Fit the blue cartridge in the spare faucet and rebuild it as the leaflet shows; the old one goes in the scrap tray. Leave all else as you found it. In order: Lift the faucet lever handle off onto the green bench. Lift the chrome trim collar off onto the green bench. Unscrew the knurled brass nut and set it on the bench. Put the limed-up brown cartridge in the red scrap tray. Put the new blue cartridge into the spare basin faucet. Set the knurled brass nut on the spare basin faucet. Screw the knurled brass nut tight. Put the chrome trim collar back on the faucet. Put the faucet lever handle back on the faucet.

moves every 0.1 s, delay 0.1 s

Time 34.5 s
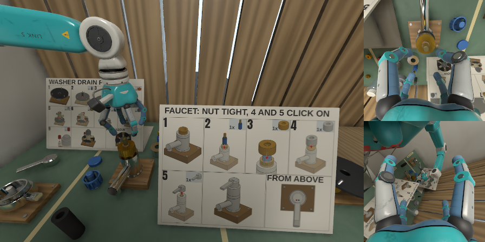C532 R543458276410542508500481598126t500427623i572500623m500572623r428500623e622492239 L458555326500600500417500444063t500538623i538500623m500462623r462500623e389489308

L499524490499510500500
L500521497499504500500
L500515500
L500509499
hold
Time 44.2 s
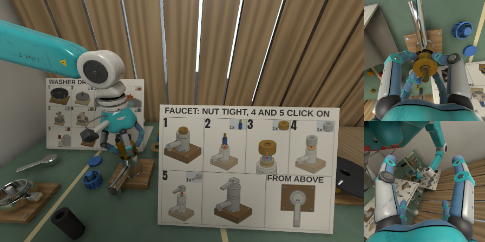C532 R543458276410542509500481598126t500427623i572500623m500572623r428500623e622492239 L458566322500600500424500435044t500529624i528500623m500472624r468500623e391488309

L500499499500448501500i496500500m500500499
L499499500500446501500i496500500m500500499
L499499500500445500500t500493498i491500497m500512496r509500498
L499499499500446500500t500479491i473500485m500531485r529500487
L499499499501446500500t500468482i459500470m500544470r543500473
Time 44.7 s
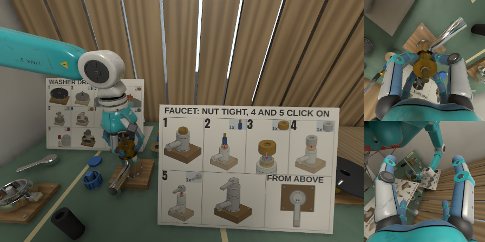C532 R543458276410542509500481598126t500427623i572500623m500572623r428500623e622492238 L458566322500600499512499401041t500527623i525500623m500472623r470500623e390492307

L499498499500445500500t500467478i456500464m500547463r545500468
L499498498500445500500i457500465r544500469
L499498498500446500500t500468479
L499498498500446500500r543500470
L499498497500446500500
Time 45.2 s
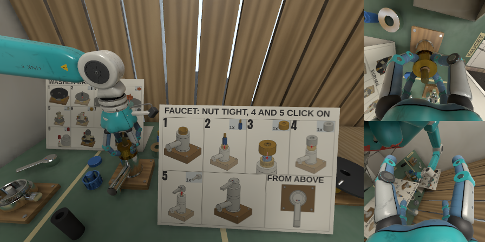C532 R543458276410542509500481598126t500427623i572500623m500572623r428500623e622492238 L458566322500600500591500458039t500525622i524500622m500473623r471500622e389497305

L499498497500446500500
L500498497500446500500
L500498497500446500500
L501498497500446499500
L501498497500446499500
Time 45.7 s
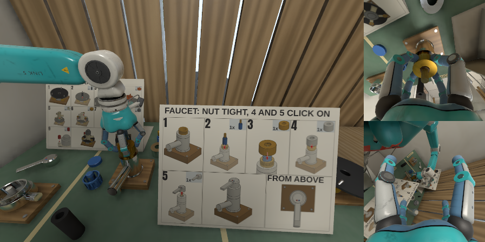C532 R543458276410542509500481598126t500427623i572500623m500572623r428500623e622492238 L457566322499600500585500553039t500525622i524500622m500473623r471500622e389503302

L501498497500446499500
L502498497500446500500
L502497498500446500500
L502498498500446499500
L503498498500445499500
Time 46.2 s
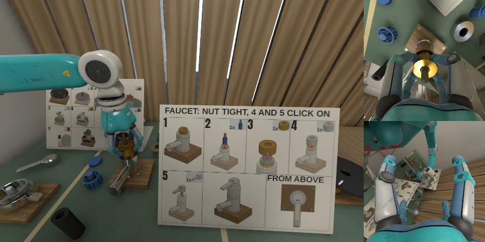C532 R543458276410542509500481598126t500427623i572500623m500572623r428500623e622492238 L457566322499600500500500600039t500525622i524500622m500473623r471500622e389510298

L503497499500445499500
L503497500501446500500
L503498500501446500500
L503498501501446499500
L502497501501446499500
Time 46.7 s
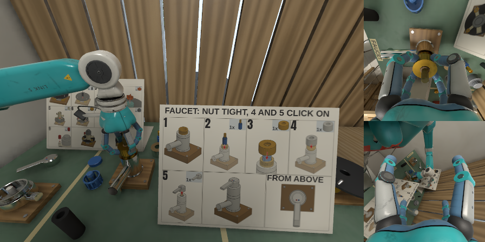C532 R543458276410542509500481598126t500427623i572500623m500572623r428500623e622492239 L457566322500600499416500554039t500525622i524500622m500473623r471500622e391519294

L502497502500449500500t500468480i457499466m501546463r543499470
L501498502500468500500i457499466m501546463r543499470
L501498502501488500500i457499466m501546463r543499470
Li457499466m501546463r543499470
Li457499466m502546463r543499470
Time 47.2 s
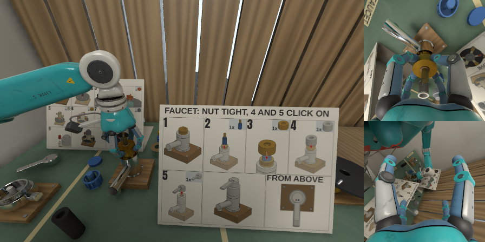C532 R543458276410542509500481598126t500427623i572500623m500572623r428500623e622492239 L457566321499600499400499508039t500525622i524500622m500473623r471500622e394524291

Lt500475486i464499477m502539475r535499480
L501498503501502499500t500491497i486500495m501515495r514500496
L501498503501505499500t500501500i501500500m500499500r499500500
L501498502501508500500t500502500i502500500m500498500r498500500
L501498502500514500500t500503500i502500500m500497500r497500500
L501498501500530500500t500503500i501500500r497500500
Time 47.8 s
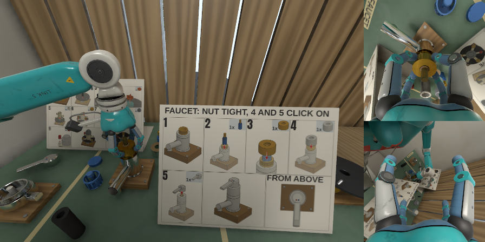C532 R543458276410542509500481598126t500427623i572500623m500572623r428500623e622492239 L458566322500600499402500519045t500529622i528500623m500470623r469500622e393522291

L500499500501546500500i500500499m500498500r498500500
L500498500501553500500r501500500
L500498499500555500500t500499500
L501499499500555500500
L501499499500554500500
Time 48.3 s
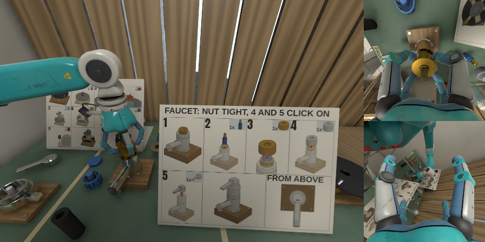C532 R543458276410542509500481598126t500427623i572500623m500572623r428500623e622492239 L458566322500600500457500590048t500530622i530500623m500469623r469500622e390514297

L500498500500554500500
L500498499500554500500
L500499499500554500500
L500499499500554500500i498500500
L500498500500554500500
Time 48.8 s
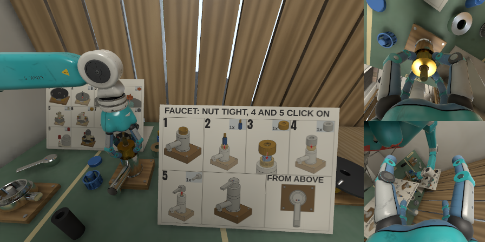C532 R543458276410542509500481598126t500427623i572500623m500572623r428500623e622492239 L458566322500600500553500585048t500530622i530500623m500469623r469500622e389506301

L500498499500554500500i497500500
L500499499500555500500i497500499
L500499499500555500500
L501499499499554500500
L500498498499554500500
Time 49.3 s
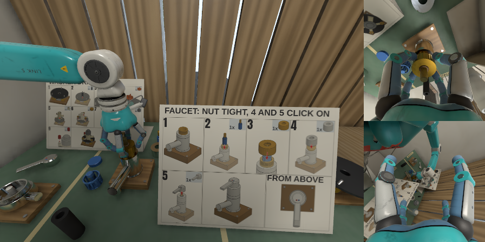C532 R543458276410542509500481598126t500427623i572500623m500572623r428500623e622492238 L458566322500600500600500501048t500530622i529500622m500468623r469500622e389499304

L500499498500554500500
L500499499500554499500
L500498499500554500500
L499498499500554500500
L499499499500554500500
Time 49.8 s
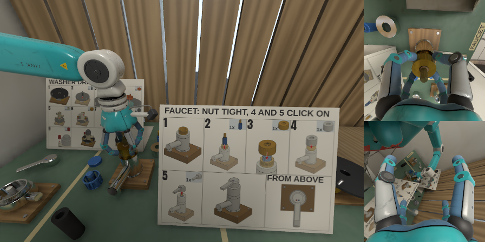C532 R543458276410542509500481598126t500427623i572500623m500572623r428500623e622492239 L458566322500600500555500416048t500530622i528500622m500468623r469500622e390494307

L500499499500554500500
L500498499500554500500
L500498499500555500500i500500501
L500499500500555500500
L500499500500554500500
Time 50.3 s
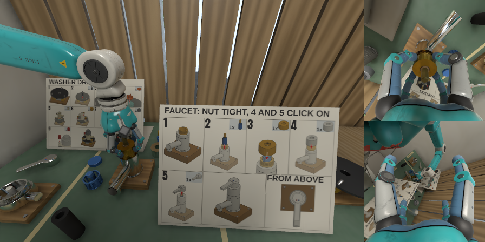C532 R543458276410542509500481598126t500427623i572500623m500572623r428500623e622492239 L458566322500600500458500409048t500530622i528500623m500468623r469500622e391489309

L500498499500554500500i501500500
L500498499500550500500
L500499499500532500500
hold
L500499499500502500500
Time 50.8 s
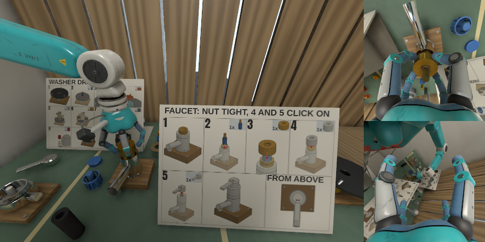C532 R543458276410542509500481598126t500427623i572500623m500572623r428500623e622492239 L458566322500600500410500456048t500530622i529500623m500468623r469500622e392486310

hold
Lt500502501i497500501m500504500r499500501
L500498499500498500500i496500501m500505500
L500498499500496500500i496500500m500505500
L500499499500492500500i494500500m500505500
L499499500500486500500t500499500i498500500m500501500r501500500
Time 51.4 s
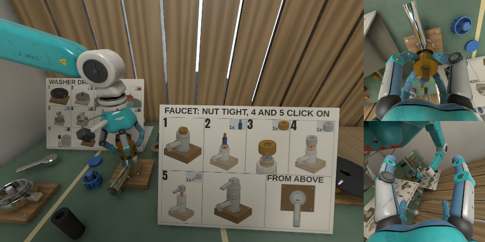C532 R543458276410542509500481598126t500427623i572500623m500572623r428500623e622492239 L458566322500600500412500452046t500532623i526500624m500472623r467500623e391487310

L499499500500471500500t500485495i480500491m500520492r521500493
L499499500500455500500t500472486i464500476m500536477r538500479
L499499500500448500500t500466479i455500462m500545464r546500466
L499498499500446500500t500468480r545500467
L499498499500445500500r544500468
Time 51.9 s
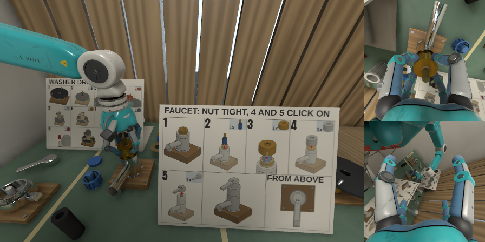C532 R543458276410542509500481598126t500427623i572500623m500572623r428500623e622492238 L458566322500600500463500407039t500527622i523500623m500474622r471500622e390490308

L499498499500446500500t500469481i457500464
L499498498500446500500
L499498498500445500500
L499498497500445500500
L499498497500446500500
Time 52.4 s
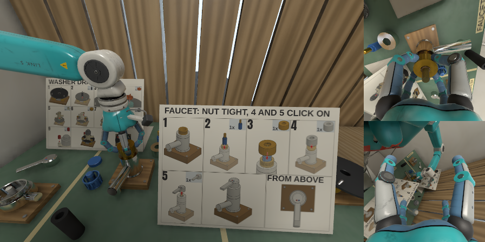C532 R543458276410542509500481598126t500427623i572500623m500572623r428500623e622492238 L458566322500600500559500419039t500527622i523500622m500474622r471500622e389495306

L500498497500446500500
L500498496499446500500
L500497496499446500500
L501498496500446500500
L501498496500446500500
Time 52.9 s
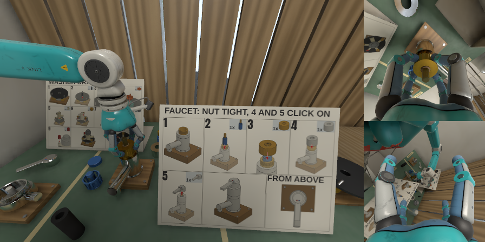C532 R543458276410542508500481598126t500427623i572500623m500572623r428500623e622492238 L457566322499600500600501506039t500527622i523500623m500474622r471500622e389501303

L502497496500446499500
L502498497500446499500
L503498497500446499500
L503497498500446500500e502510496
L503497498500446500500
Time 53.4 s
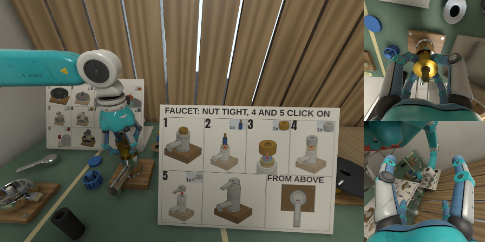C532 R543458276410542509500481598126t500427623i572500623m500572623r428500623e622492239 L457566322500600500548500588039t500527622i524500623m500474622r471500622e389507300

L503498499500446499500
L503497500501446499500
L503497500501445499500
L503498501500445499500i457499464r544499468
L503497501500446499500i457499464r544499469
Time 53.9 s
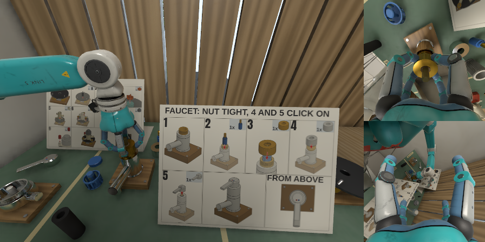C532 R543458276410542509500481598126t500427623i572500623m500572623r428500623e622492239 L457566322500600500452500588039t500527622i523500623m500474622r471500622e390514296

L502497502501446500500i456499464r544499469
L502497502501446500500i457499464r544499468
L501498503501449500500i457499464m501544465r544499468
L500498503501467499500i457499464m501544465r544498468
Li456499464m501544465r544498469
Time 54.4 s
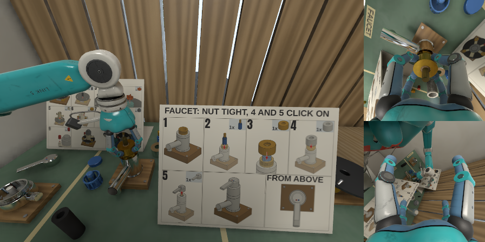C532 R543458276410542509500481598126t500427623i572500623m500572623r428500623e622492239 L458566321500600499401500513039t500527622i524500623m500474622r471500622e393522292

L500498503501498500500i457498464m501544465r544498469
Li456498464m501544465r544498469
Lt500476487i464498475m501537476r536498479
L500498503500502500500t500491497i486499495m500515495r514499496
L500498503500505500500t500501500i501500500m500499500r499500500
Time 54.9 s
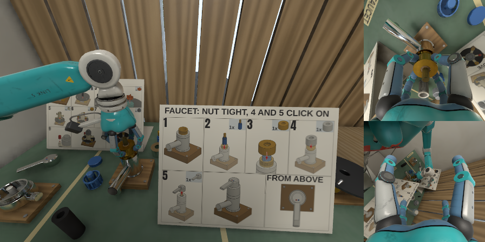C532 R543458276410542509500481598126t500427623i572500623m500572623r428500623e622492239 L458566321500600499400500508039t500527622i524500623m500474622r471500622e393522292

L499498503501508500500t500502500i501500500m500498500r498500500
L500498502501514500500t500503500i502500500m500497500r497500500
L500498501501530500500r497500500
L500498501501546500500i500500499r499500500
L500498500500553500500
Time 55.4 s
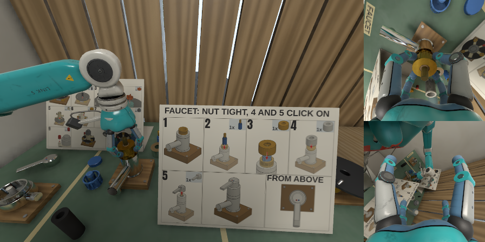C532 R543458276410542509500481598126t500427623i572500623m500572623r428500623e622492239 L458566322499600500409500541047t500531622i529500624m500470623r468500622e391518294

L500499499500555500500t500499500i498500499r501500500
L500499499500554500500
L501499499500554500500i497500499
L501498499500554500500
L500498499500555500500
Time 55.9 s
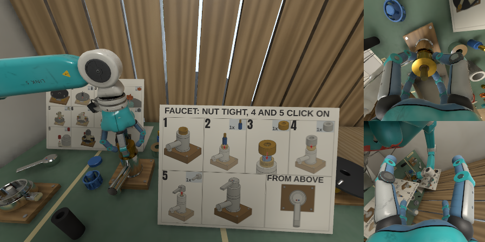C532 R543458276410542509500481598126t500427623i572500623m500572623r428500623e622492239 L458566322499600500485500599047t500530622i529500623m500470623r469500622e389509299

L500499499500555500500i496500499
L500499499500554500500
L501498499500554500500i496500499
L501498499499554500500i496500499
L501499499499554500500
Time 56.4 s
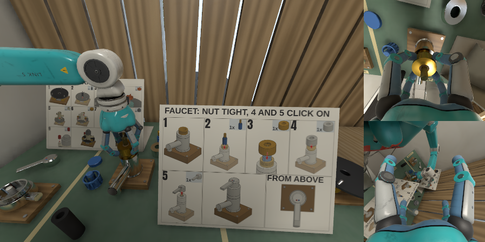C532 R543458276410542509500481598126t500427623i572500623m500572623r428500623e622492239 L458566322500600500576500565047t500530622i529500623m500470623r469500622e389502303

L501499499500554499500i495500499
L500498498500555499500
L500498498500555500500
L500499498500554500500i495500499m500501499
L500499498500554500500i495500499
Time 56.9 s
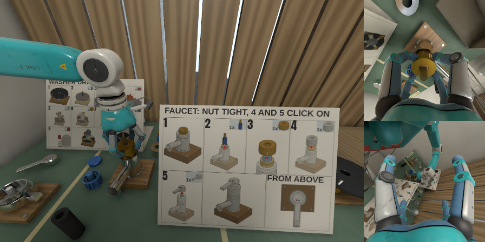C532 R543458276410542509500481598126t500427623i572500623m500572623r428500623e622492238 L458566322500600500596500471047t500530622i529500623m500469623r469500622e389496305

L500499498500554500500
L500499499500554500500i495500499
L500498499500555500500m500502500
L500498498500555500500
L499499498500554500500m500502500
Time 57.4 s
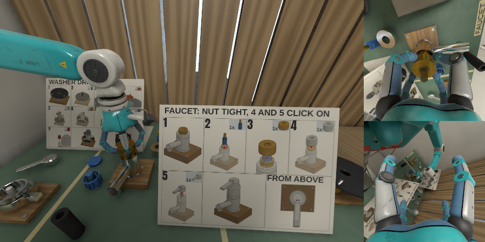C532 R543458276410542509500481598126t500427623i572500623m500572623r428500623e622492238 L458565322500600500527500404048t500530622i526500623m500469623r468500622e390491308

L499499499500554500500m500503500
L499498499500554500500i498500499
L500498499500554500500
L500499499500554500500
L500499499500551500500i499500500r502500500
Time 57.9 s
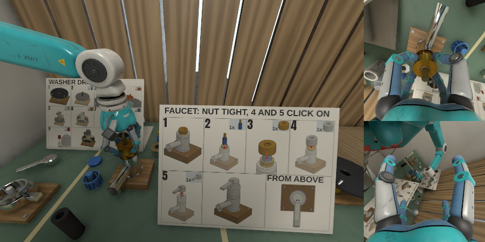C532 R543458276410542509500481598126t500427623i572500623m500572623r428500623e622492239 L458565322500600500434500425046t500530622i526500622m500470623r467500623e391487309

L500499499500532500500
L500498500500512500500i501500500m500500499
Lm500499500r503500499
hold
Lt500502501i497500501m500503501r501500500
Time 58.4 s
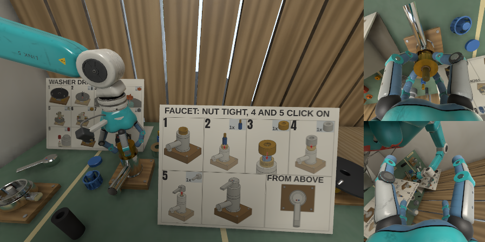C532 R543458276410542509500481598126t500427623i572500623m500572623r428500623e622492239 L458565322500600500410500456046t500530622i527500622m500471623r468500623e392486310

L500499499500498500500r499500501
L500499499500496500500m500505500
L500499499500492500500i501500500m500503500
L499499499500487500500t500486496i481500491m500519492r520500493
L499499499500471500500t500473488i464500477m500536478r538500480
